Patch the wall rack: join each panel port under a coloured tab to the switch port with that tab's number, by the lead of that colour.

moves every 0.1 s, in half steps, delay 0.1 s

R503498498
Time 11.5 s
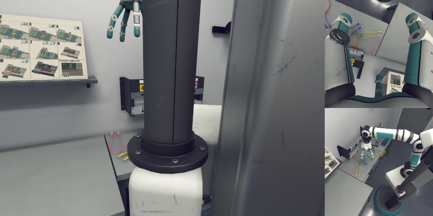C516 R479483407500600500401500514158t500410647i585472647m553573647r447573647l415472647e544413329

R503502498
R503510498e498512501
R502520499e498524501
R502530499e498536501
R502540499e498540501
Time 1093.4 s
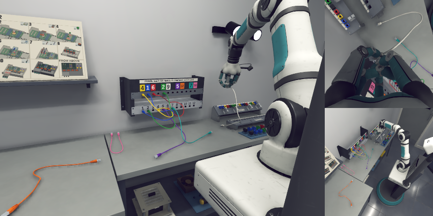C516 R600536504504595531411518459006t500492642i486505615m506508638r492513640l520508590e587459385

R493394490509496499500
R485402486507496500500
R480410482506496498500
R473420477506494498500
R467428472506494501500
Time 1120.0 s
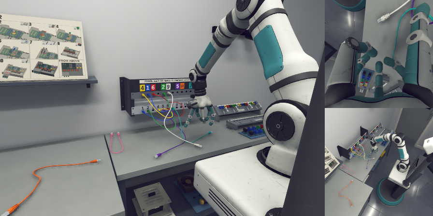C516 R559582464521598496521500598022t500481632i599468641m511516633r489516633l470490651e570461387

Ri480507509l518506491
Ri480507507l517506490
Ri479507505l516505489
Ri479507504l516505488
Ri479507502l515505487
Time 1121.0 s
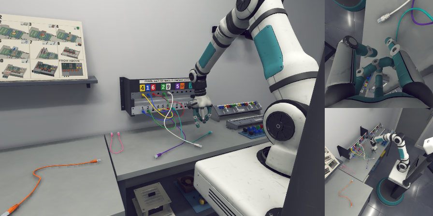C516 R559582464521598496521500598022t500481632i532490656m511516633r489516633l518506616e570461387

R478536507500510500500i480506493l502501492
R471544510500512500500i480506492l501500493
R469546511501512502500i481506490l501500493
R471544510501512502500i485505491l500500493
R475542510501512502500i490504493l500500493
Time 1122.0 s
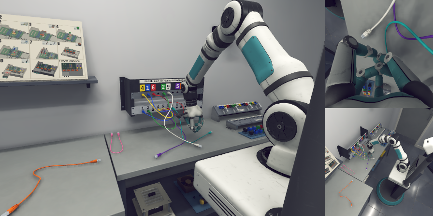C516 R549597467520598493535500594022t500481632i492502637m511516633r489516633l520507595e563470398

Ri496502494r500499500
Ri496502494
Ri496502493
Ri497502493
Ri497502494
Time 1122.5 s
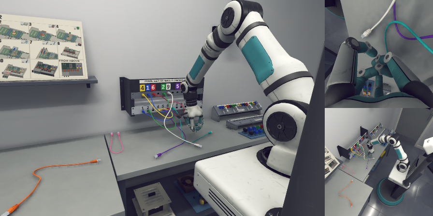C516 R549597467520598493535500594023t500481632i486503628m511516633r489516633l520507593e563470398

Ri497502493
Ri497502493
R502500496501500502500i497502493
R499510481507498503500i497501492
R497520463513496505500i497501492l500499501
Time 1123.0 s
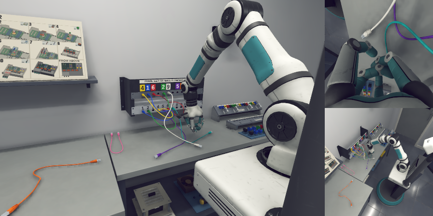C516 R549597467519598494535499594022t500481632i485505622m511516633r489516633l520507592e563470398

R497524453516494509500i497501492
R497526453516494509500i496501491
R499528462513496505500i496501491
R499528474511498505500i496502490
R503528486505498504500i496502490
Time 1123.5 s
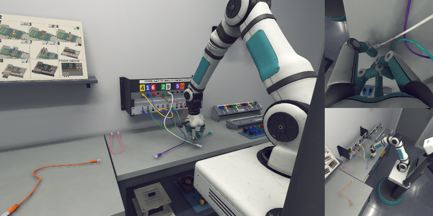C516 R548604457514599507531489594022t500481632i485504616m511516633r489515633l520507590e564465391

R507524496
R507520500
R504514499
R502512499
R502510499
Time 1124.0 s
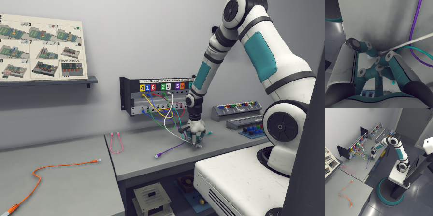C516 R549610456512599509531488594022t500481632i486505614m511516633r489515633l521507589e563467393

R502508499
R502506499
R502504499
hold
hold
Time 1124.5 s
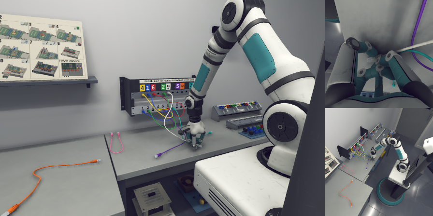C516 R548612456512599508531488594022t500481632i486505614m511516633r489515633l521507589e563468395

hold
Rt500510508m495493501r505493501
Rt500513504
Rt500522490m495493501r505493501
Rt500526482m494492498r506492499
Rt500525481m494491497r505490497
Rt500524480r503487495
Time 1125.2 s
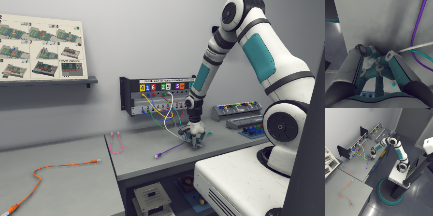C516 R548612456512599508531488594008t500493637i486505614m507511636r493515638l521507589e563468395

Rt500525479m494489494
Rt500525480m494488493
Rt500524479r503484492
hold
hold
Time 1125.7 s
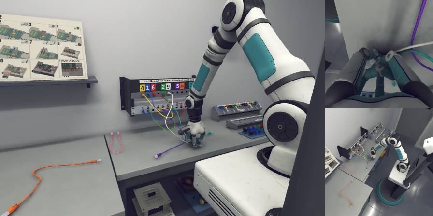C516 R548612456512599508531488594008t500500638i486505614m507514640r493518641l521507589e563468395

R503496501t500519484r503485492
R503494501
R502492499t500516486r504484492
R501492497m495484490
R501488497
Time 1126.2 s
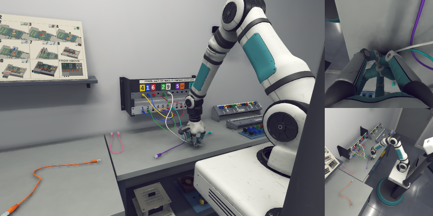C516 R549612456512599509531488594009t500501639i486505614m507515641r492519642l521507589e563468394

R501484497t500517485
R501480497
R499480496
R498478497
R498480497
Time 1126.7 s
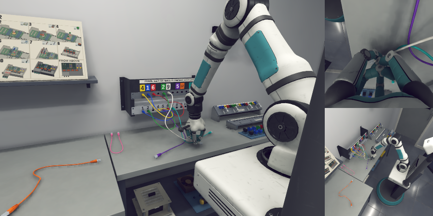C516 R548608456512599509531488594008t500500639i486505614m506515640r493519642l521507589e564466392

R501488497
hold
hold
R518466512505482504500
R532434526508464509500
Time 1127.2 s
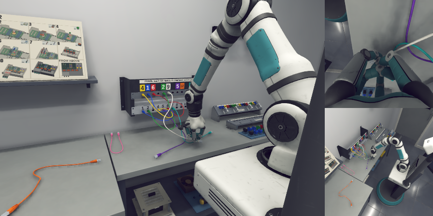C516 R548605455512599508531488594008t500500639i486505614m506515641r492519642l521507589e564464390

R540420531508456512500
R539424532507454510500
R532432534505448504500
R526442535504440499500
R519456531504436495500
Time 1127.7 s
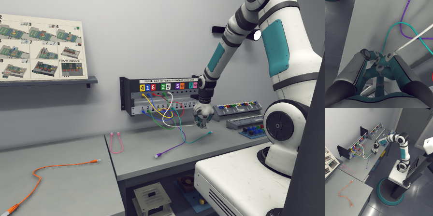C516 R556587464500599517493483598008t500500639i486505614m506515641r493519642l521507589e574457380

R514466527503436491500
R511472527504438488500
R511474527504438488500
R508472526505438487500
R510472525505438487500
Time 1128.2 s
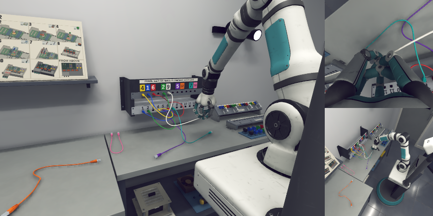C516 R559578472497598519439483577008t500500640i486505614m506515641r493518642l521507589e576456379

R510472525504438488500
R508474526503438486500
R508474526504440485500
R507476529505440487500
R503480529507438488500
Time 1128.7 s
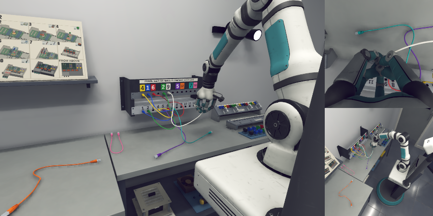C516 R561571479498598521405491531008t500501639i486505614m506515641r493519642l521507589e577457380

R497486531508438487500
R486496536512438489500
R478506539515440490500
R473512542518440490500
R473512542518442490500
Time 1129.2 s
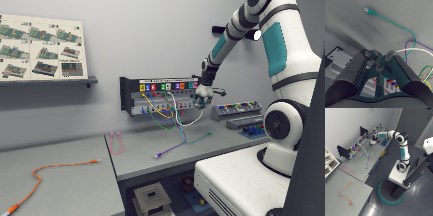C516 R558569489494596528403502475008t500500640i486505614m506515641r492518642l521507589e576459384

R474512540515450490500
R474512537513462494500
R475514531509476496500
R479514526506488498500
R479512522
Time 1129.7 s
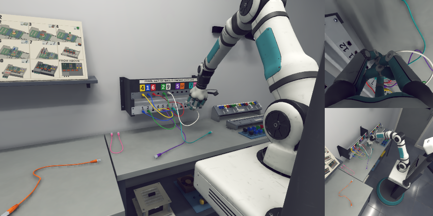C516 R551572499489593535420513441008t500500640i486505614m506515641r492518642l521507589e574463391

R479512519
R480506509500500500500
R480504499
R478498493
R480496492
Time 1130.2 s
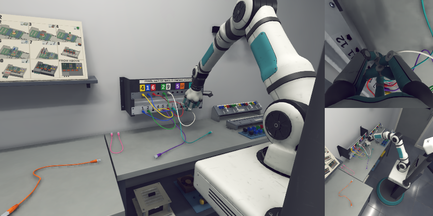C516 R544576504488592536423514438008t500501639i486505614m506515641r492518642l521507589e571466395

R483494492
R486494493
R489492495
R495490496
R498492497
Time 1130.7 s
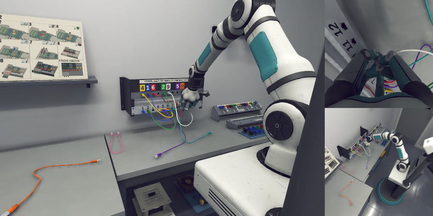C516 R540575503488592536423514438008t500500640i486505614m506514640r493518642l521507589e570466394

hold
hold
hold
hold
R501498502499500503500
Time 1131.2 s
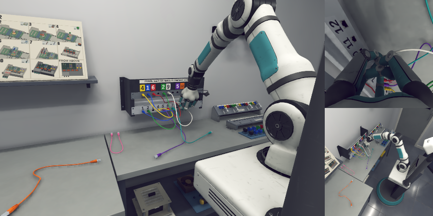C516 R539574502488592536423514438008t500500640i486505614m506515641r492518642l521507589e570466394

R499498506499498506500
R498500508499498506500
R498500508499498506500
R499498506
R499498503499500503500
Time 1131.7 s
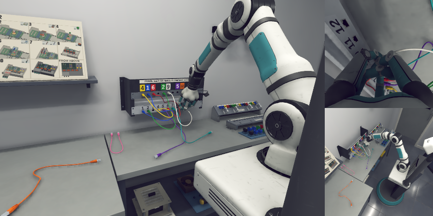C516 R538574504484592535423511437007t500500640i486505614m506514641r493518642l521507589e570467395

R499498503
R499500503
R501500502
R503500501
R503502501
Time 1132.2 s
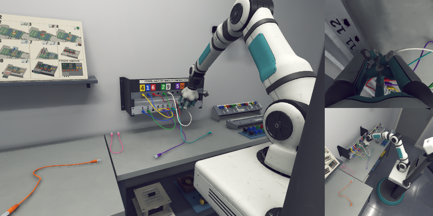C516 R538575505483592535423510437007t500500640i486505614m506514641r493518642l521507589e570468396

R503502501
R506502501
R506500501
R506500501
R506500501
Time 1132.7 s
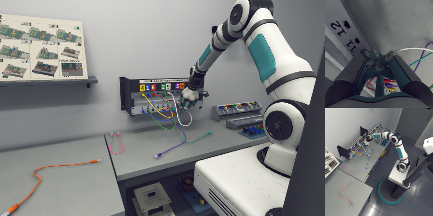C516 R539575506483592535423510437008t500501639i486505614m507515641r493519642l521507589e570468397

R506500501500502500500
hold
R503498501500504500500
R501498502500506500500
R500498500500508500500
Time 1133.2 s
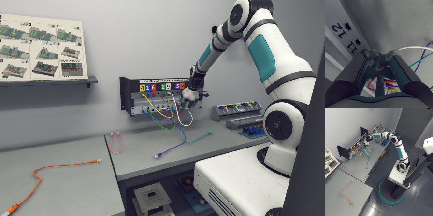C516 R539575506484592535422510438008t500500639i486505614m507514641r494519642l521507589e570468397

R500498500500508500500
R497498499500508500500
R497498499500508500500
R497498499500510500500
R497498499502510499500
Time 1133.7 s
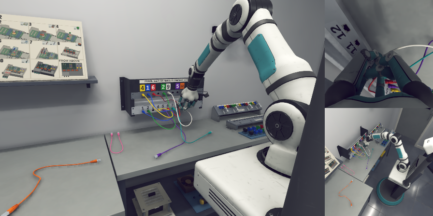C516 R539575506486592536418510443008t500501639i486505614m507514641r494519642l521507589e569468397

R496498501502510499500
R494498499500508500500
R494498499501508502500
R496496501501508502500
R496496501500506500500
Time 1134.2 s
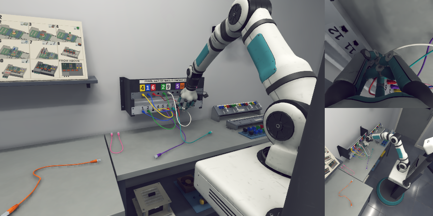C516 R538576506490592537413510451008t500501639i486505614m507514641r494519642l521507589e568468396

hold
hold
hold
hold
hold
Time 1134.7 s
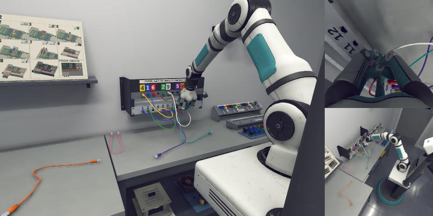C516 R538575505491592537412510453008t500500639i486505614m507514641r494519642l521507589e568468396

R496496501501504502500
R493496500501506502500
R491496501501508502500
R491494501501508502500
R491494501503506501500
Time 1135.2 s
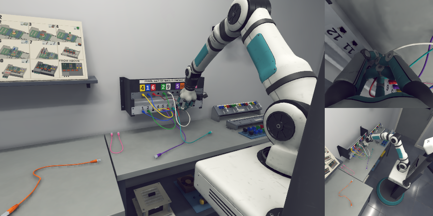C516 R538576505492592538410510457009t500501639i486505614m507514641r494519642l521507589e568468396

R492492503
R492490503504502502500
R492490503
R492488503504500502500
R493488504507498503500
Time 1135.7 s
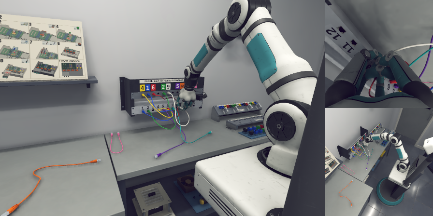C516 R537575505493592539409510460007t500500640i486505614m507514641r493518642l521507589e567467396

R493488504
R493488507507500503500t500513489
R493488507507500503500
R493486507508500504500
Rm495486491r503485492
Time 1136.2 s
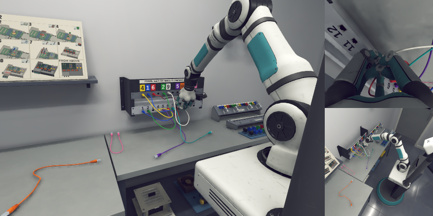C516 R536574505492591542409510460007t500499640i486505614m507513640r493518642l521507589e567467395

hold
hold
R496486508
R496484508
hold
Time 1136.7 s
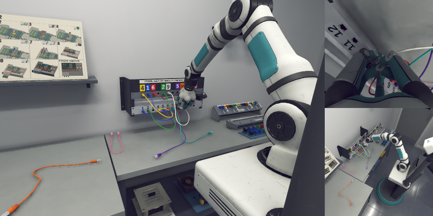C516 R536574505491590543409510460007t500499640i486505614m507513640r493518643l521507589e567466394

R496484508
hold
hold
hold
hold
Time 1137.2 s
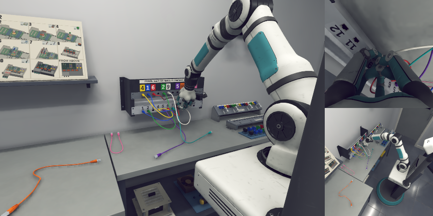C516 R536574505491590542409510460007t500498640i486505614m507512640r494518643l521507589e567466394

R493488507
R492488510505500504500
R491486511
R489486512507498503500
R488486515507498503500
R488486515508500504500
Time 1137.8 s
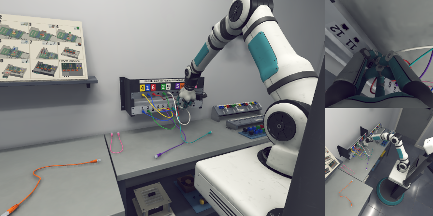C516 R536574506491590543409510460007t500498640i486505614m507512640r495518643l521507589e567466394

R488486518508500504500
R486486519508498504500
R487486521508498504500
R489488519508500504500
hold
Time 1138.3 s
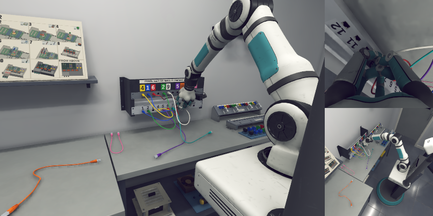C516 R536573507490589545409510460006t500498640i486505614m507512640r495517642l521507589e567467394

hold
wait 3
R491488516
R493490512
R496492508503500501500
R498492504
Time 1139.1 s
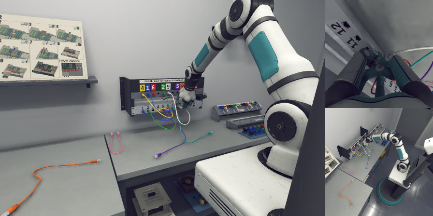C516 R536573507489588547409510460007t500498641i486505614m507512640r495517642l521507589e568466394

R500494500
R501496497501502502500
R503498493
R506498491498500501500
R506498491
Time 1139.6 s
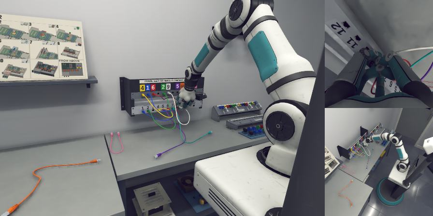C516 R536573507489588547409510461006t500498641i486505614m507512640r495517642l521507589e568466393

Rt500512490r502486492
Rt500512491
Rt500512491m496488493
Rm496489494r503487493
Rt500512491
R507500496499500498500
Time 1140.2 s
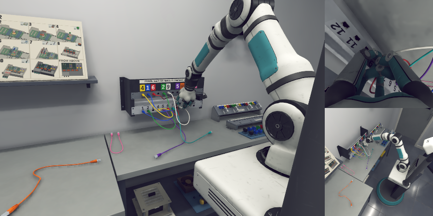C516 R536573506489588547409510461005t500498641i486505614m505511639r494517642l521507589e568465393

hold
hold
hold
Rt500492504m504505500r498502500
Rt500489503r497502501
Rt500489503m508507504r495499503
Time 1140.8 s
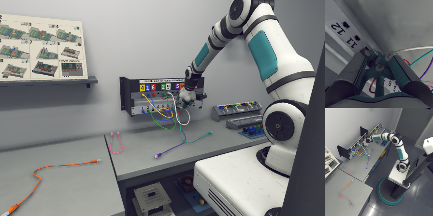C516 R536573506490588546409510461008t500496642i486505614m506512639r493517642l521507589e568465393

Rt500488503m506505505r498496502
Rt500488502m502501503r500492500
Rt500488501m499499501r499491500
R503500501t500494500r499491500
Rt500499499r499491499
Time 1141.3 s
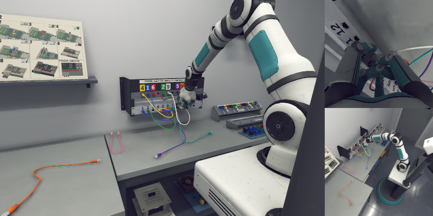C516 R536573505489588546409510460024t500477646i486505614m511517643r492516645l521507589e568465393

Rr499492497
Rr497494497
Rt500499500r495498498
Rt500499501r494500499
Rt500498502r494501499
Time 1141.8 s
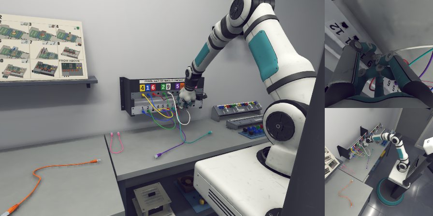C516 R536573505489588546409510460024t500477645i486505614m510516643r491515645l521507589e568465393

Rt500499501r496500499
Rr497499500
Rr499497501
R504494499r501494501
R507486496r502493500
R510478490497500499500r502493500
